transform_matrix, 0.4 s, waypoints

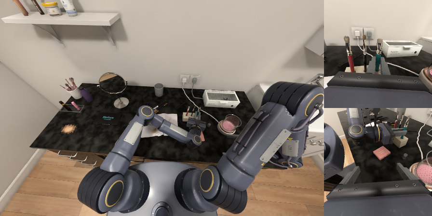R 258 -368 106, 41 71 -57, 87 -50 0, 110. L 485 -253 84, 94 -32 -11, -32 -95 0, 13. Head 0 52. Camera 48 -2 710, 62 0 -79, 0 -100 0
right matrix: 0.288 0.865 0.411 0.258 0.495 -0.502 0.710 -0.368 0.820 -0.001 -0.572 0.106; gripper: 0.110
left matrix: 0.101 -0.325 0.940 0.485 -0.037 -0.946 -0.323 -0.253 0.994 -0.002 -0.107 0.084; gripper: 0.013
head: 0.000 0.906

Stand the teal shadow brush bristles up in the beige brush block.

right matrix: 0.288 0.865 0.411 0.258 0.496 -0.502 0.709 -0.368 0.819 0.000 -0.574 0.106
left matrix: 0.103 -0.325 0.940 0.484 -0.039 -0.946 -0.323 -0.253 0.994 -0.003 -0.110 0.084; gripper: 0.028
